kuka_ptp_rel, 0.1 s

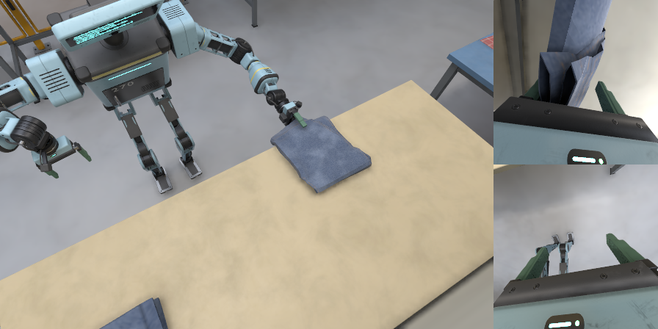R joints -28 107 74 124 107 -93 50, 401 -329 174, 0 6 -100, 2 -100 -6, 110. L joints 26 54 -3 89 -105 -3 -111, 596 540 4, 99 0 -10, 10 1 99, 80. Torso joints 354. Base. Camera 1186 -43 1058, -46 24 -86, 50 86 -3

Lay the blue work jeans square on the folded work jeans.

L: PTP_REL {A1 -0.50, A2 -0.37, A3 1.11, A4 0.44, A5 -0.05, A6 0.77, A7 -0.37}
L: GRIP(72.4)
